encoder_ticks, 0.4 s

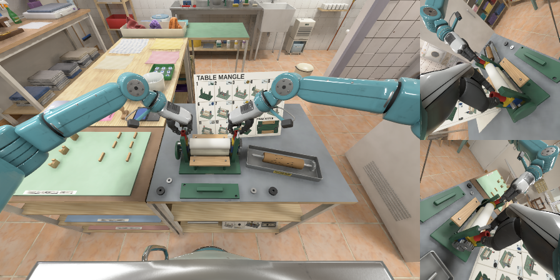R joints 93 38 -102 91 110 -44 -50, 502 -99 181, 17 0 -99, 1 100 0, 5, tips 15 32 124, 16 61 126, 7 45 62. L joints 70 36 -68 91 89 -64 -46, 501 97 180, 17 0 -99, 0 100 0, 7, tips 15 -30 124, 16 -60 126, 7 -44 66. Torso joints 403. Base. Head 0 50. Camera 116 0 595, 64 0 -77, 0 -100 0
3110,2481,885,3087,3303,1550,1478,5,15,32,124,16,61,126,7,45,62,2841,2456,1278,3084,3060,1319,1524,7,15,-30,124,16,-60,126,7,-44,66,403,0,0,2048,2047,2618

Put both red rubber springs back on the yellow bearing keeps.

3098,2479,883,3083,3297,1558,1474,0,16,43,121,17,51,123,7,45,62,2830,2455,1275,3079,3054,1328,1516,0,16,-36,123,17,-54,124,7,-44,66,403,0,0,2048,2046,2617
